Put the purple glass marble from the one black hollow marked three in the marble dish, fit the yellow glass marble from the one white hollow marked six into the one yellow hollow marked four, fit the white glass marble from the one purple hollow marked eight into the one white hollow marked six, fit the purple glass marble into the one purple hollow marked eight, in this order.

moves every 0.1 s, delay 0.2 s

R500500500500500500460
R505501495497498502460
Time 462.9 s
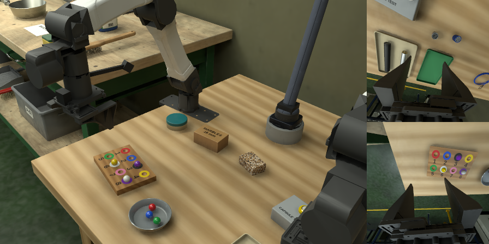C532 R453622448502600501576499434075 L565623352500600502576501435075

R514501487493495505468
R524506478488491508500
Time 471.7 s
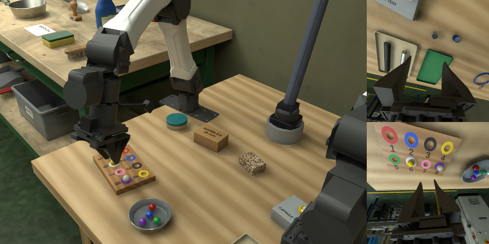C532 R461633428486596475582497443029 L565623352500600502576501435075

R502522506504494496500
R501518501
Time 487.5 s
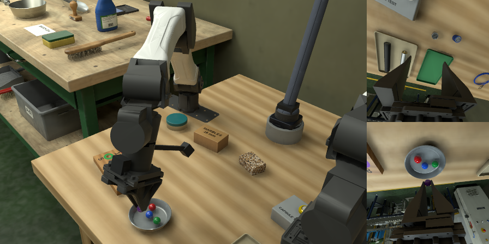C532 R481634392480592466577493437015 L565623352500600502576501435075

R478500558508483497500
R482500557507482496500
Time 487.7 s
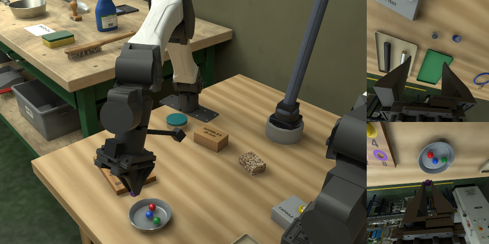C532 R477631399481593467579494439015 L565623352500600502576501435075

R488498550505482496500
R493499541504483496500
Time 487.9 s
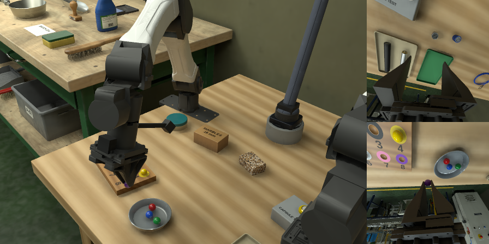C532 R473634408485595472583497444015 L565623352500600502576501435075

R499508529505487495500
R502518520507490494500
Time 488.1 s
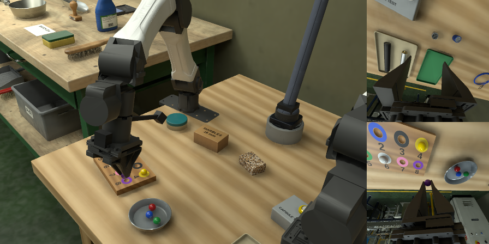C532 R470634416488596475586497449015 L565623352500600502576501435075

R504520513507494495500
R504519509506496495500
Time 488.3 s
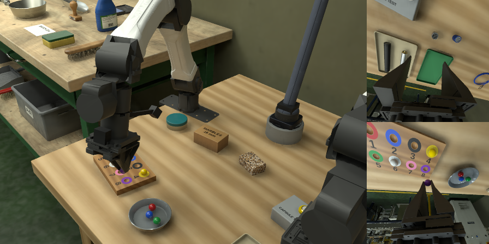C532 R470635419491597476589497454015 L565623352500600502576501435075

R503518507
R503516507
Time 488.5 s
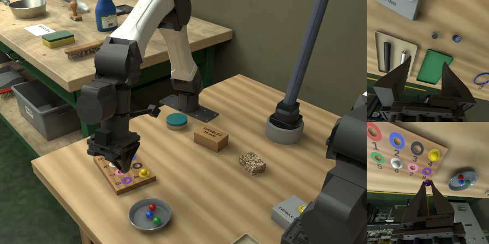C532 R470636420493597477590497456015 L565623352500600502576501435075

R502512506504499497500
hold
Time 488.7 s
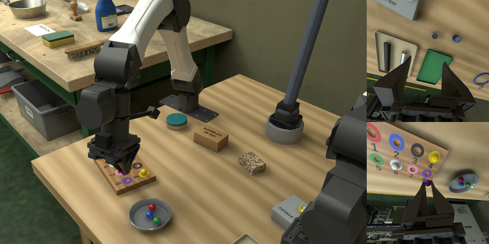C532 R470638420494598479590496457015 L565623352500600502576501435075

hold
R500512503503500499500
R499515501504500499500
R499519501505500499500
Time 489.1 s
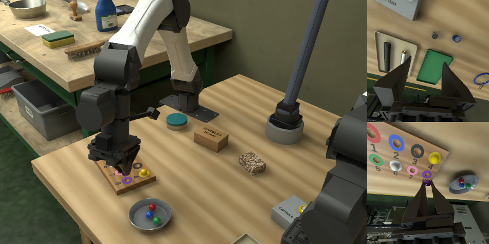C532 R470638420494598479590496457015 L565623352500600502576501435075

R499522502505500499500
R499520502505500499500
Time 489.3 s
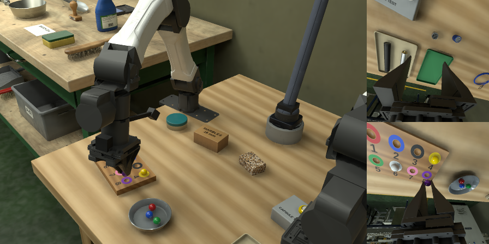C532 R470639421494598480590497457015 L565623352500600502576501435075

R499517502504500499511
R498514501
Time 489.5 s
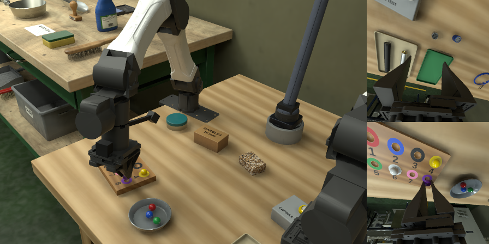C532 R471642421495598483590497457015 L565623352500600502576501435075

hold
R498509500
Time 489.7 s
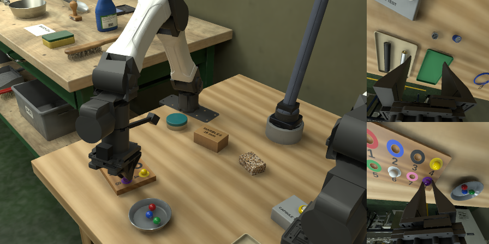C532 R471643421496599484590497457026 L565623352500600502576501435075

hold
hold
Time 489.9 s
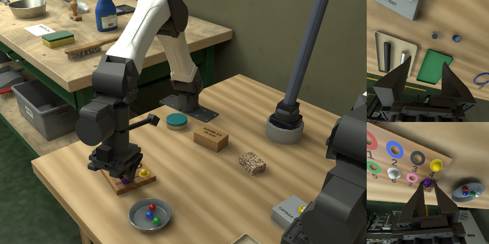C532 R471644422496599485590497457026 L565623352500600502576501435075

R497487499499500501500
R496467499498500502519
R495451504497500502500
R494440511497500502540
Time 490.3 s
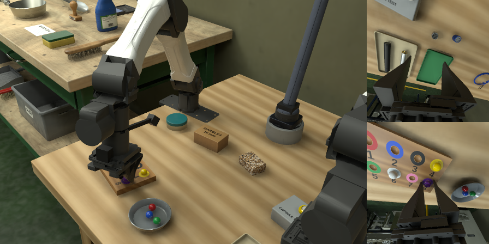C532 R471644422496599485590497457026 L565623352500600502576501435075

R494441528498500501530
R496448544500500499500
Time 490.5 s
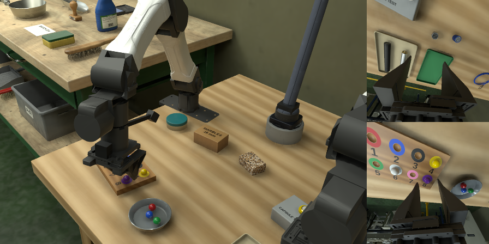C532 R470639421496599484590497457056 L565623352500600502576501435075

R496460554
R499472557
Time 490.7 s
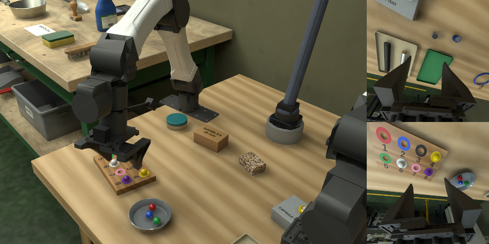C532 R469631423495598482590497457075 L565623352500600502576501435075

R501484551
R502491538
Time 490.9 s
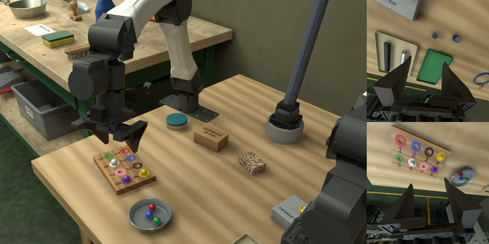C532 R467624430494598481590497456075 L565623352500600502576501435075

R502494524
hold
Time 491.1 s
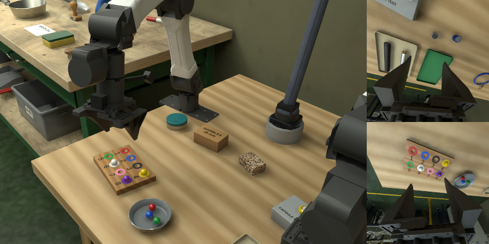C532 R467622438494598483589497455075 L565623352500600502576501435075

hold
hold
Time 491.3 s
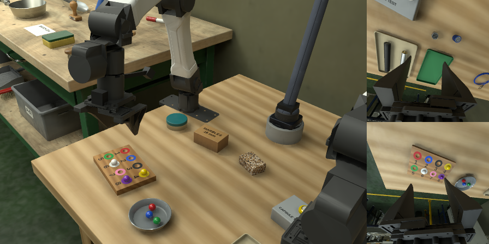C532 R467622441495599484590497456075 L565623352500600502576501435075

hold
hold
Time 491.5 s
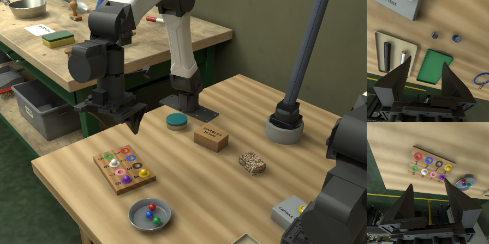C532 R467622441495599484590497457075 L565623352500600502576501435075

hold
hold
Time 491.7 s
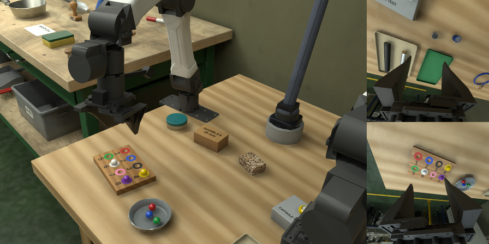C532 R467622441495599484590497457075 L565623352500600502576501435075

hold
hold
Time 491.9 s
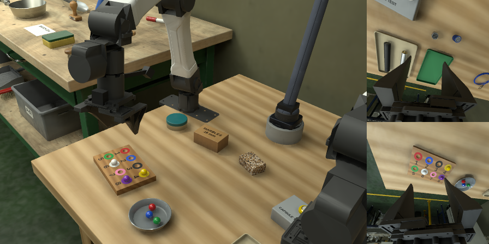C532 R467622441495599484590497457075 L565623352500600502576501435075

hold
hold
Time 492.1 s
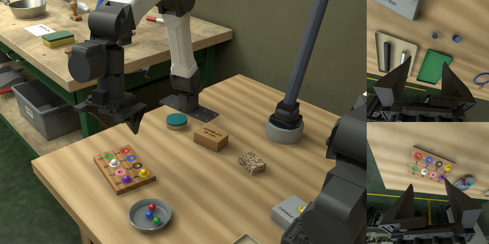C532 R467622441495599484590497457075 L565623352500600502576501435075

done
